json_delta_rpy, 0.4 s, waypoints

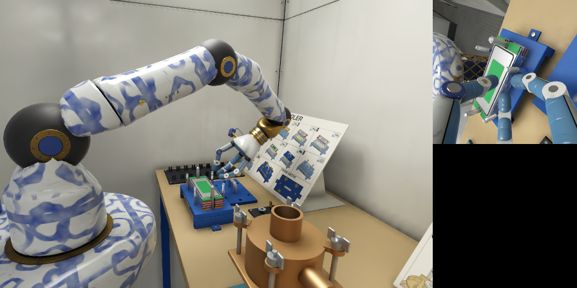R 488 127 955, -68 29 -67, 60 -31 -74, 21, tips 0 -18 146, 16 9 147, -17 9 146. Base. Camera 53 -462 1232, 56 79 -25, 82 -58 2

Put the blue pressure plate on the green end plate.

{"arm": {"position": {"x": 60.0, "y": 18.4, "z": -19.6}, "rotation": {"roll": -17.5, "pitch": -32.3, "yaw": 11.1}, "thumb": {"thumb_x": 0.0, "thumb_y": -0.8, "thumb_z": -0.6}, "index": {"index_x": 0.7, "index_y": 0.7, "index_z": 0.2}, "middle": {"middle_x": 1.1, "middle_y": 0.0, "middle_z": -0.1}}}
